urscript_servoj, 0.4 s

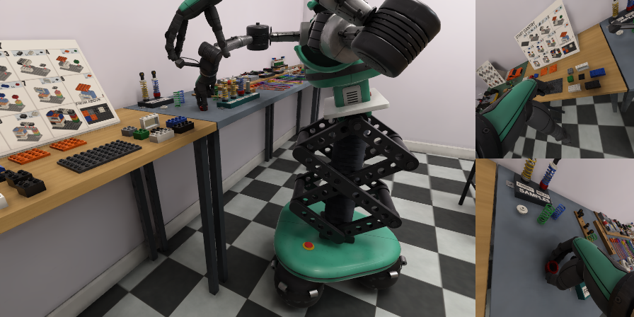R joints 106 -8 -99 73 66 -107 130, 528 89 817, 0 0 -100, 62 -79 0, 26, tips 15 26 125, 24 66 126, 6 67 126, -10 41 66, -22 39 60. L joints 120 114 -68 130 92 -89 27, 362 432 1021, -1 -1 -100, -98 -19 1, 96, tips 15 12 123, 21 -106 124, 4 -106 125, -13 -107 122, -28 -104 102. Torso joints 148. Base. Camera 90 1010 1042, 28 -87 -41, -95 -30 -3
servoj([1.8541, -0.1354, -1.7277, 1.2743, 1.1587, -1.8610, 2.2720]) # right
rq_move(187) # right
set_thumb([0.015, 0.026, 0.125]) # right
set_index([0.024, 0.066, 0.126]) # right
set_middle([0.006, 0.067, 0.126]) # right
set_ring([-0.010, 0.041, 0.066]) # right
set_little([-0.022, 0.039, 0.060]) # right
servoj([2.0880, 1.9860, -1.1852, 2.2709, 1.6089, -1.5508, 0.4751]) # left
rq_move(0) # left
set_thumb([0.015, 0.012, 0.123]) # left
set_index([0.021, -0.106, 0.124]) # left
set_middle([0.004, -0.106, 0.125]) # left
set_ring([-0.013, -0.107, 0.122]) # left
set_little([-0.028, -0.104, 0.102]) # left
set_torso([0.148])
set_base([0.000, 0.000, 0.0000])

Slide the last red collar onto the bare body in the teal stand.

rq_move(230) # right
set_thumb([0.015, 0.031, 0.124]) # right
set_index([0.024, 0.064, 0.125]) # right
set_middle([0.006, 0.064, 0.124]) # right
set_ring([-0.010, 0.041, 0.061]) # right
set_little([-0.021, 0.040, 0.056]) # right
set_base([0.000, 0.000, -0.0001])
